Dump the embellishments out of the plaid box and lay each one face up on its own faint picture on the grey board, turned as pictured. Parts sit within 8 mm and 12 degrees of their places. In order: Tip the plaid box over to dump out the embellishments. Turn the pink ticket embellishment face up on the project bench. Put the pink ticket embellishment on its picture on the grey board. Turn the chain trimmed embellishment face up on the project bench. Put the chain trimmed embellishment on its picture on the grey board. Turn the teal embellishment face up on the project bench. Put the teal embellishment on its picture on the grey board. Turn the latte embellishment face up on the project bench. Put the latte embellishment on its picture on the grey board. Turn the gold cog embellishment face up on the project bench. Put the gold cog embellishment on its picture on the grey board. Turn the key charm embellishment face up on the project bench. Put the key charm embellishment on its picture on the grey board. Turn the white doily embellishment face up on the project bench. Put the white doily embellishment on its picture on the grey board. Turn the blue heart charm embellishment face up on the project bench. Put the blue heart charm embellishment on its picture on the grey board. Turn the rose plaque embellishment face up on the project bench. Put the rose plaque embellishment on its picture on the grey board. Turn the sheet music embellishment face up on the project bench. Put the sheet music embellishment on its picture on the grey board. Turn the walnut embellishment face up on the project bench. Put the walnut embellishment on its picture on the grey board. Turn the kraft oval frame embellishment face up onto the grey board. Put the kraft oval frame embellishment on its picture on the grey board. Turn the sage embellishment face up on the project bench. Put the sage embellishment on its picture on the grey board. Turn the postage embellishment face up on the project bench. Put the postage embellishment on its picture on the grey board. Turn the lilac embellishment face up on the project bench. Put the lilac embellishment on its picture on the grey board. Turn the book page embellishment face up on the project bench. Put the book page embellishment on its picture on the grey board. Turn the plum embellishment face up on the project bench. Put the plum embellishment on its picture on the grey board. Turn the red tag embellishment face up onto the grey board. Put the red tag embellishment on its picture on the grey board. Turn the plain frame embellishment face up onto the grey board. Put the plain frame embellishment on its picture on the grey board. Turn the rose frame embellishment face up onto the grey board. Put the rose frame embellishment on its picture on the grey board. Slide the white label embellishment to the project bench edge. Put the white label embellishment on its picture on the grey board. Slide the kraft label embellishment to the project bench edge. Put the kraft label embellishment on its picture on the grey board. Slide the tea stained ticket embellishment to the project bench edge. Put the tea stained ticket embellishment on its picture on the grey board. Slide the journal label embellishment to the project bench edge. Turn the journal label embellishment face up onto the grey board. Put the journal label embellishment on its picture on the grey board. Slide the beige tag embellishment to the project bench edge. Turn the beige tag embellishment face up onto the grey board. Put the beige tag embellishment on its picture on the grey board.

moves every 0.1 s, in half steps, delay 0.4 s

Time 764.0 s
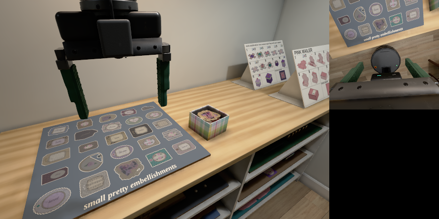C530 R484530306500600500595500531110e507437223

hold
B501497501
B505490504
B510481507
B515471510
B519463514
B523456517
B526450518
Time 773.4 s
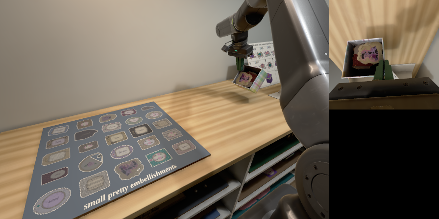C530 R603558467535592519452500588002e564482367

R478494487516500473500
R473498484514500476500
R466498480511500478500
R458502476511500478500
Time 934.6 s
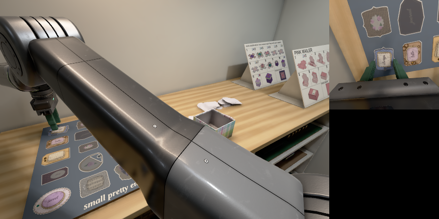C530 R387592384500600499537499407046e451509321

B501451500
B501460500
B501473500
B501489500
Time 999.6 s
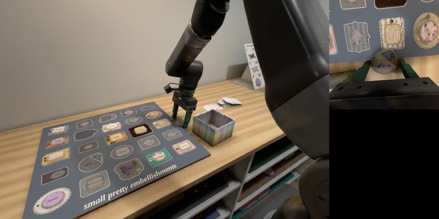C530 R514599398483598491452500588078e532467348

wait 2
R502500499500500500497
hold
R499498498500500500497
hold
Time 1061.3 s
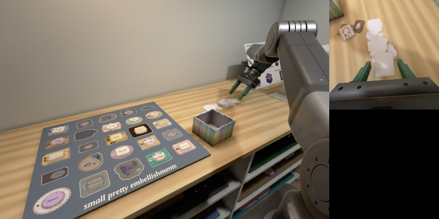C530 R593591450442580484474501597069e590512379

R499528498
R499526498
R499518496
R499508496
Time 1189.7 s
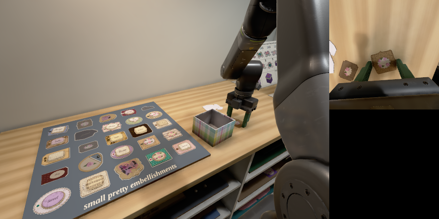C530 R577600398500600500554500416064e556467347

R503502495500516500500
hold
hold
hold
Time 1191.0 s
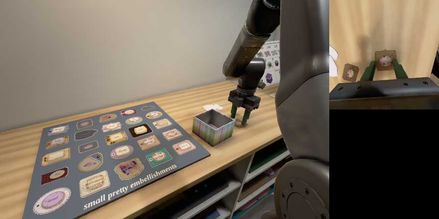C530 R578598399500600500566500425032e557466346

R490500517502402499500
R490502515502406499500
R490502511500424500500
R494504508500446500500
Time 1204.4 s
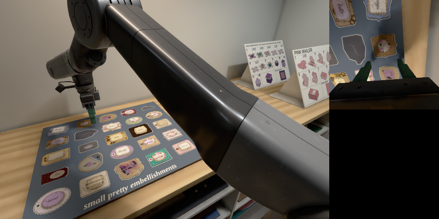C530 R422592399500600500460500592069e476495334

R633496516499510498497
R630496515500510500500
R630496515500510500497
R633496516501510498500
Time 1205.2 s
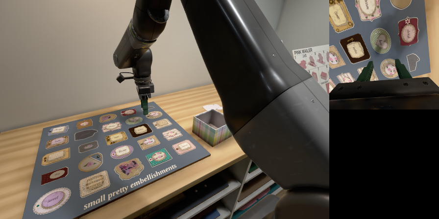C530 R483588407499600500475500597057e509470339

R630500515499510498497
R628506515500510500500
R622516515500510500497
R609524512501508498500
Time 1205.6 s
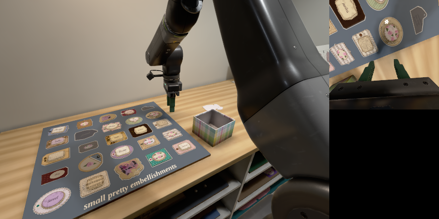C530 R512587411499600500484500599051e524467343

R574530507501506498497
R538530502
R513518501500500500497
hold
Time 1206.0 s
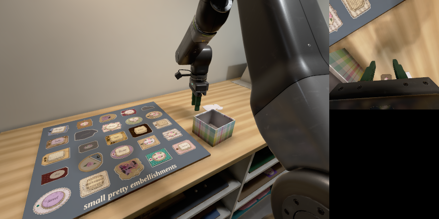C530 R540590415499600500491500600045e537468348

R497498497500500500497
hold
R499498498501500498497
R499498498
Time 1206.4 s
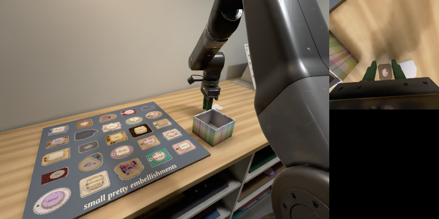C530 R548596416499600500493500600039e540471351

R499498498500500500497
R499498498
R499498498500500500497
hold
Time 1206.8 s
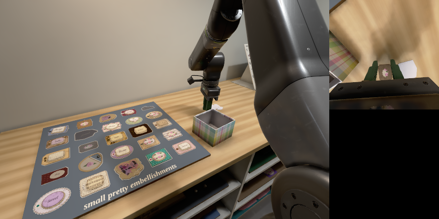C530 R548595416500600500493500600033e539471351

R499498496500500500497
hold
R499498498500500500497
hold
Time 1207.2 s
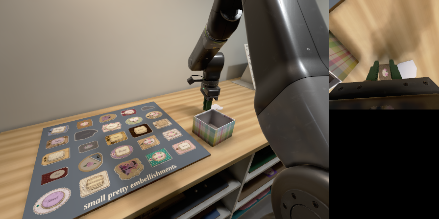C530 R548595416500600500493500600027e540471351

R499498498500500500497
hold
R499500498500500500496
R499506498
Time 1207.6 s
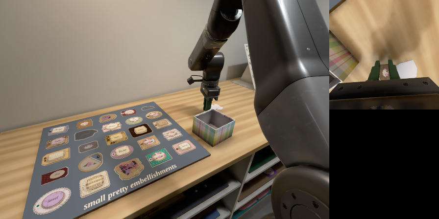C530 R547595416500600500493500600021e540471351

R499514498
R499518498
R499516498
R499510496
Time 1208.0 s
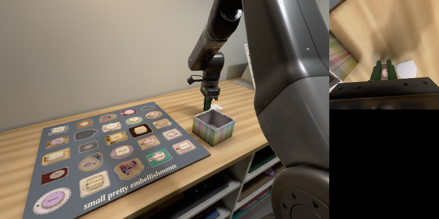C530 R547596416500600499493501600014e539471351

R499506496
R499502498
hold
hold
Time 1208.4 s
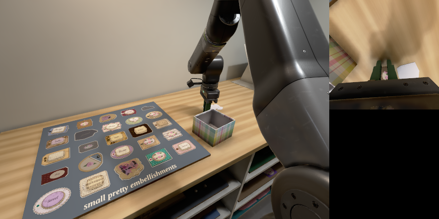C530 R547600416500600499493501600014e539473353

R504500499
R510500499
R518500499500504500500
R523500500500506500500
R525500502500510500500
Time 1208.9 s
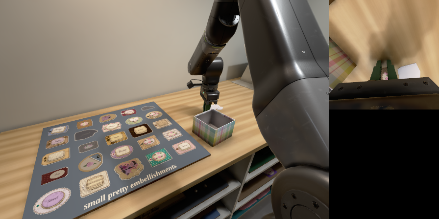C530 R547600416500600499493501600014e539474353

R523500502500516500500
R523500502500518500500
R523500502500518500500
R523500502500518500500
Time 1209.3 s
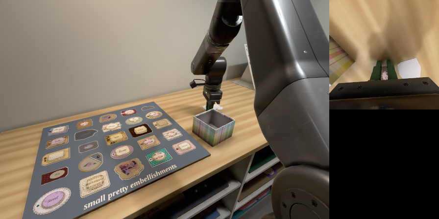C530 R552600416500600500498500600014e542474354

R523500502502518499500
R523500502502518499500
R525500500500518500500
R527500499500518500500
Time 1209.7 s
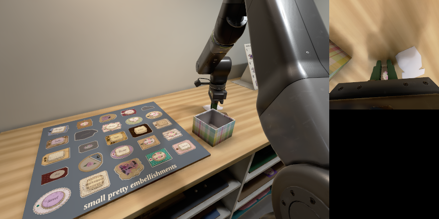C530 R557600417499600500511501599014e545474354

R525500500500518500500
R524500498499520498500
R528500495499520498500
R525500493500518500500
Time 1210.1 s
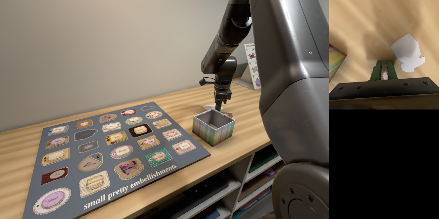C530 R562600418499600500523500597014e547475355

R523500494500518500500
R525500493500520500500
R525500491500520500500
R525500491500520500500
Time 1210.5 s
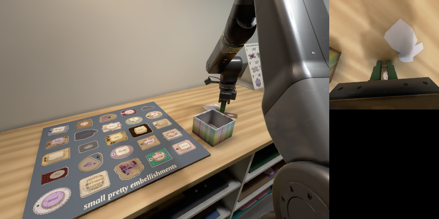C530 R569600417500600500539500592014e551475355

R525500491500520500500
R524500489500520500500
R524500487500520500500
R525500485500520500500
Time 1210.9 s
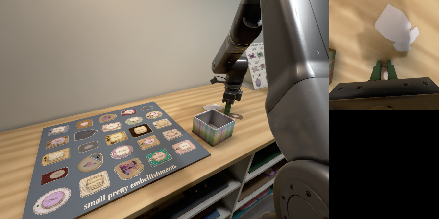C530 R574600416500600500553500585014e554475355

R525500485500520500500
R523500486500520500500
R524500483500520500500
R524500481500522500500
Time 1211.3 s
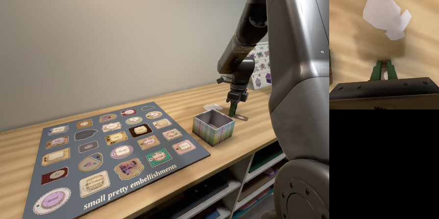C530 R580600414500600500565500576014e558474354

R522500480500522500500
R520500480500520500500
R519500478500518500500
R519500476500514500500
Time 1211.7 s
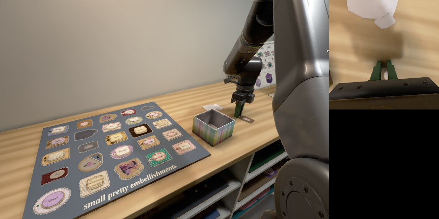C530 R585600411500600500577500564014e561473353

R518500474500512500500
R518500473500508500500
R516500473500506500500
R516500473
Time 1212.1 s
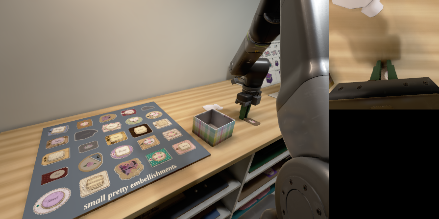C530 R589600407500600500584500554014e563472352

R515500471500502500500
R515500471
R515500471
R515500469
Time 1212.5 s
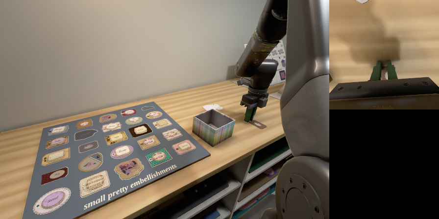C530 R594600401500600500587500549014e566470349

R513500470
R511500472
R510500477
R507500486
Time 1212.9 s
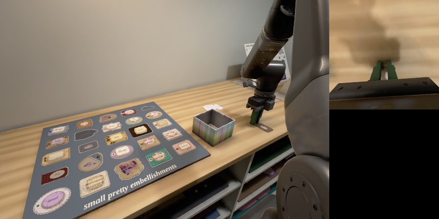C530 R597600395500600500588500548014e568468346

hold
hold
R502500493
R507500486
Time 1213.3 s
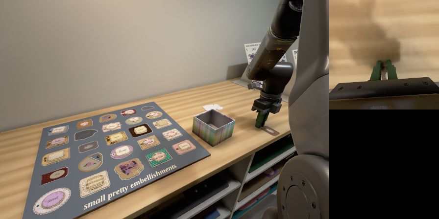C530 R600600391500600500588500548014e570467345

R509500479
R509500479
R507500481
R506500484
R504500491
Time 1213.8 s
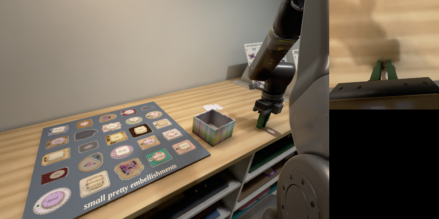C530 R601600389500600500588500548014e570466344

hold
hold
R501486496500500500536
R508474490
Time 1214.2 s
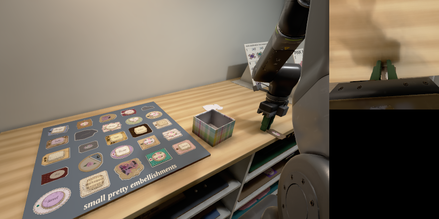C530 R602600385500600500588500548014e572465342

R526480466
R542494441
R542498441
R530498459
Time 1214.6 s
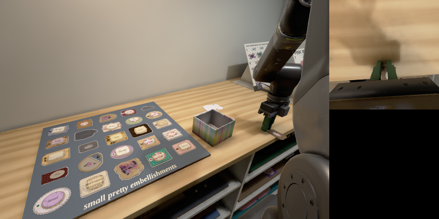C530 R603599385500600500588500548014e572465341

R515500479
R504500493
hold
hold
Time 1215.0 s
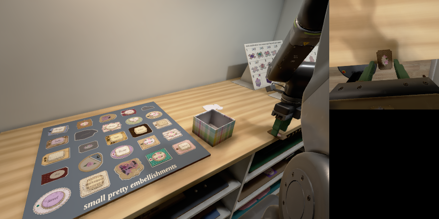C530 R611597375500600500588500548050e576461336

hold
hold
R495500497
hold
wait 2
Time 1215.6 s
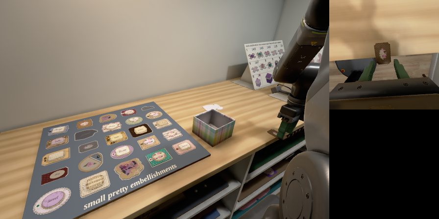C530 R613597373500600500588500548050e578461335

R499508498
R499518498
R499518498
R499510498
